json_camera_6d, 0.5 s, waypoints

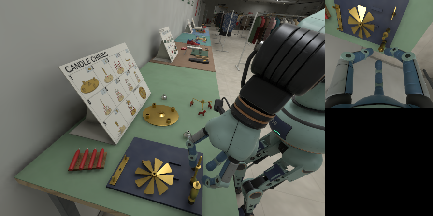R 92 134 334, -33 79 53, 83 51 -25, 30, tips 0 -24 147, 20 11 146, -19 11 146. Base. Camera 423, 8 -83 -55
{"arm": {"position": [0.092, 0.134, 0.334], "rotation": [0.462, -0.353, 0.814, 0.825, 0.507, -0.248], "gripper": 0.030, "thumb": [0.000, -0.024, 0.147], "index": [0.020, 0.011, 0.146], "middle": [-0.019, 0.011, 0.146]}, "base": [0.000, 0.000, 0.000]}

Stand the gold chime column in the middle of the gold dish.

{"arm": {"position": [0.083, 0.159, 0.338], "rotation": [0.459, -0.341, 0.820, 0.822, 0.513, -0.247], "gripper": 0.032, "thumb": [0.000, -0.024, 0.147], "index": [0.021, 0.012, 0.146], "middle": [-0.020, 0.012, 0.146]}, "base": [0.000, 0.000, 0.000]}
